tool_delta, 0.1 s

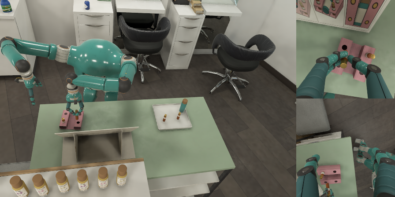R -549 1116 1001, 7 99 8, -8 -7 99, 126, tips 0 -75 145, 12 74 147, -12 74 147. L -295 1171 916, 9 94 -32, -95 -1 -31, 4, tips 0 12 144, 12 -3 145, -12 -15 147. Base. Camera 1265, 10 73 68, 99 -13 0

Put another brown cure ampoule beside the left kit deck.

R500500500i500499500m500500500 L502500502500499500496t500490496i500501499m500515494 B500500500
